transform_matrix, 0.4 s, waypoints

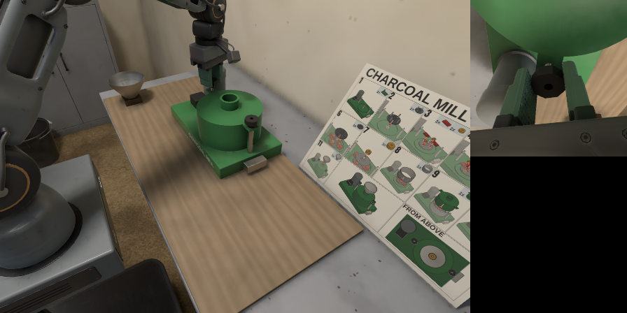R 540 227 172, 0 0 -100, -93 -36 0, 31. Base. Camera 243 -420 521, 37 64 -67, 87 -50 1
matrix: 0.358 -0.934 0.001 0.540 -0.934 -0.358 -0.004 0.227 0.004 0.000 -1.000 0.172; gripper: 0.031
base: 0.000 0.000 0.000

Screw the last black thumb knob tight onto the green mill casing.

matrix: 0.357 -0.934 0.002 0.540 -0.934 -0.357 -0.003 0.227 0.004 0.000 -1.000 0.166; gripper: 0.000
